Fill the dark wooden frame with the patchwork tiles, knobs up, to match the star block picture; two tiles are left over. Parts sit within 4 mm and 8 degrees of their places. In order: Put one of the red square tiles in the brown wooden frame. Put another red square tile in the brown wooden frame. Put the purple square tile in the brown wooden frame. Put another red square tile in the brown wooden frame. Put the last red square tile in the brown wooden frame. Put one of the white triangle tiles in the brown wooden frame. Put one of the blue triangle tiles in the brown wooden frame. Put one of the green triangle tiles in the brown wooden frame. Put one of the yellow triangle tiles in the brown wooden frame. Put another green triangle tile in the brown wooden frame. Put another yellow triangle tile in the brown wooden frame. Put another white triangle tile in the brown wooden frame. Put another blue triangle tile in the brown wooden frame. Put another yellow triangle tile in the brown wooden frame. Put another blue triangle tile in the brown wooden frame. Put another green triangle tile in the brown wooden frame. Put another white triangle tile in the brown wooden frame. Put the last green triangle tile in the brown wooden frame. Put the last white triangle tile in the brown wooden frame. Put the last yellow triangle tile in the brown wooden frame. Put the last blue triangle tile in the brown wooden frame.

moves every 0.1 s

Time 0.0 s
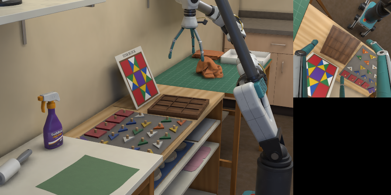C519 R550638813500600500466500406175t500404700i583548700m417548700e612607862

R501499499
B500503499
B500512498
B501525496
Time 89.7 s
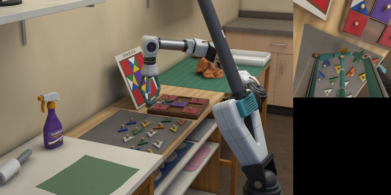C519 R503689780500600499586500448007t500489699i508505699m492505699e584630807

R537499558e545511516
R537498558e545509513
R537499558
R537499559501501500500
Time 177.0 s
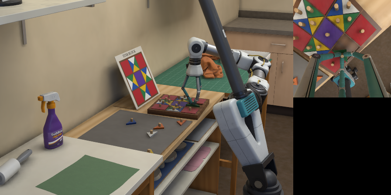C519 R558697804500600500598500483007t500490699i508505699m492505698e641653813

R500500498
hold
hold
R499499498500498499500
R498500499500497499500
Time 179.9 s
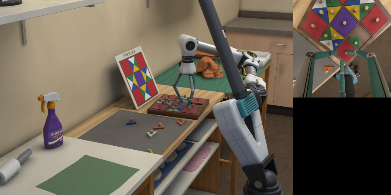C519 R546690787501600501599499483036t500476699i521512700m479512700e625646816

R461498438500503500500e442484499
R460499437500503500500e438483495
R460499438499503501500e439483491
R460499438499503501500e437485487
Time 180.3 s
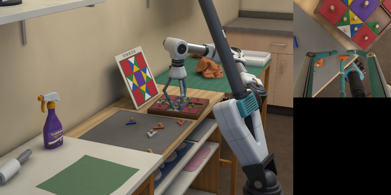C519 R533690767501600501598499480036t500476699i521512700m479512700e603639814

R460499438e437486483
R461499437499502501500e438485479
R461499437499503500500
R460500438
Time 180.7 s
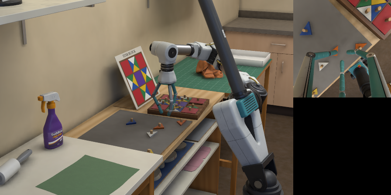C519 R520690747501600500597499477036t500476699i521512700m479512700e582633807

R460502438500503501500
R462506440500503501500
R469513450
R477519463500503501500
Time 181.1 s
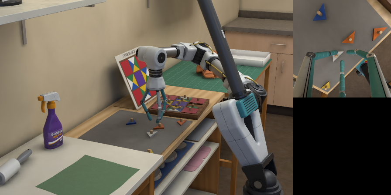C519 R507692728501600501597499474036t500476699i521512700m479512700e562630796

R487519478
R494516489499502501500
hold
R500504499
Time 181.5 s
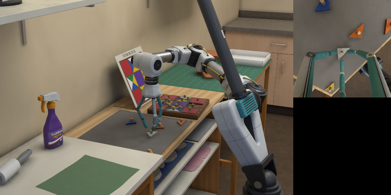C519 R504698723501600500596499472036t500476699i521512700m479512700e557633793

hold
hold
hold
R500505499t500504501i494497500m505497500
R500511499t500510501i489494500m510494500
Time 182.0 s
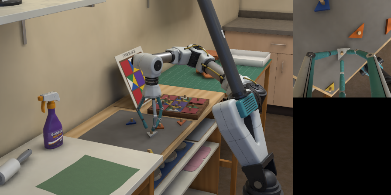C519 R504698723500600500596500472034t500476699i520511700m480512700e557633793

R500515499501500500500t500511501i489494500m511494500
R500513499t500507500i495497500m505497500
R500508498t500506500i497498500m504498500
Rt500506498i493496498m506497498e501501501
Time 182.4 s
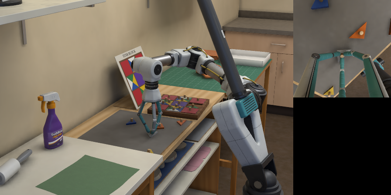C519 R504703723500600500596500472012t500487700i510506700m489506700e556635794

Rt500503500i498499500m502499500
Rt500504498i495497498m505497498
Rt500508497i489494495m510494496
Rt500511496i487492494m513492495
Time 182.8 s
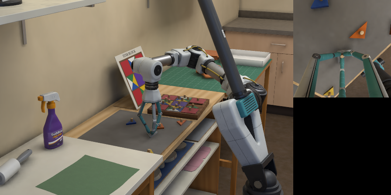C519 R504703723500600500596500472009t500489700i509505700m490506700e556634793

Rt500509497m512493495
Rt500511496i486491494m514492494
Ri486492494
hold
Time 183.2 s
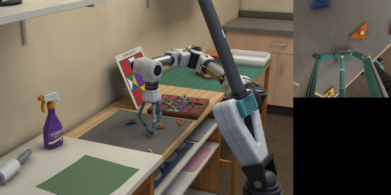C519 R504703723500600500596500472007t500490699i508505699m491505699e556634793

R500494499i485491494m514491494
R500484499
R503473503t500511496i484491493m515490493
R507463511
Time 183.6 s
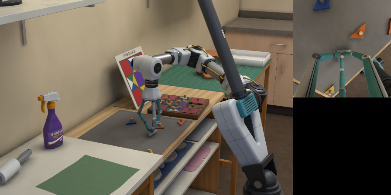C519 R503701723500600500596500472007t500490699i508505699m491505699e557633793

R516464525
R524471541
R532483553500498500500
R535492560500497500500m516491493e559511536
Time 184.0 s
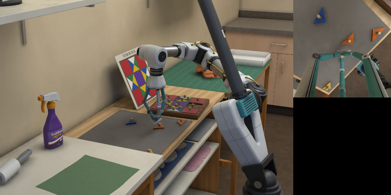C519 R510690734500600500596500472007t500490699i508505699m491505699e568631800

R537497561500496500500e563514534
R538498561501496499500e562515529
R539499560501496499500e563517525
R541499559501496499500
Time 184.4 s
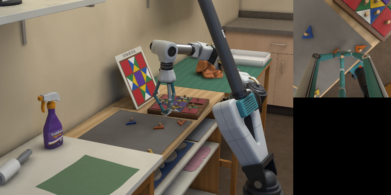C519 R522689755499600500597501476007t500490699i508505699m491505699e589635810

R542499558500496499500
R544499558500496500500
R545499557501496500500
R546499557501496499500e567520505
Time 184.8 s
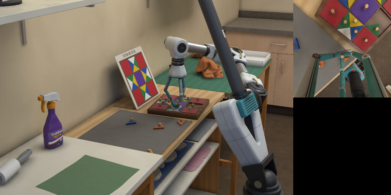C519 R534689772499600499598501480007t500490699i508505699m491505699e611642816

R547498555501496499500e565518500
R548499555501496499500
R550499555
R551502554501497499500
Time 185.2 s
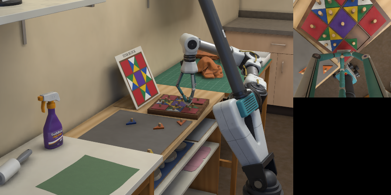C519 R552689793499600500599501485007t500490699i508505699m491505699e632648815

R544508548
R533517535
R521520520
R510519509
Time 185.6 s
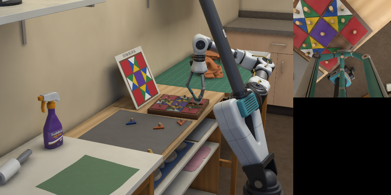C519 R564694807500600500599500487007t500490699i508505699m491505699e646654812

R504512502
hold
R500501499
hold
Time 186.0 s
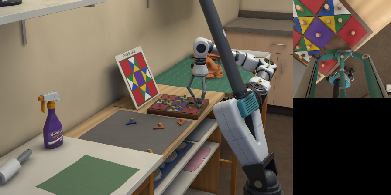C519 R565697808500600501599500487007t500490699i508505699m491505699e648655811

hold
R500499499500499501500
R500500499
R500504499
R500507499
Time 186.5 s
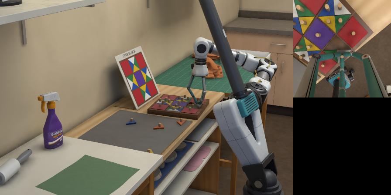C519 R565698808500600500599501488007t500490699i508505699m491505699e649655811

R501507498
R502504497
R501502496
R501501497
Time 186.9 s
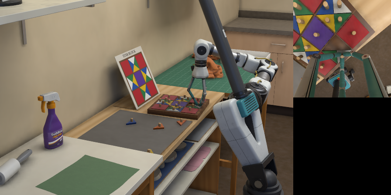C519 R565700808500600500599500488007t500490699i508505699m491505699e650656811

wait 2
Rt500508497i488493495m512493495
Rt500503499i496498498m504498498
Rt500499500i501500500m499500500
Rt500499500i501501500m499501500
Rt500498500i502501500m499501500
R500497499t500498500i502502500m498502500
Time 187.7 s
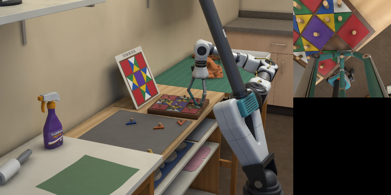C519 R565700808500600500599500488011t500488699i510505699m490506699e650656811

R500489499t500494500i506504500m495503500
R499480496t500488500i512507500m489507500
R494472485500501500500m491505500
R487471471500503500500i506503500
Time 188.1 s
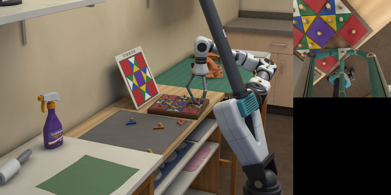C519 R564695806499600500599501487035t500476699i521512699m480512699e648655811

R479477456500505500500e471485509
R474485445500507500500e465481508
R472492438500508500500
R471496435500509500500
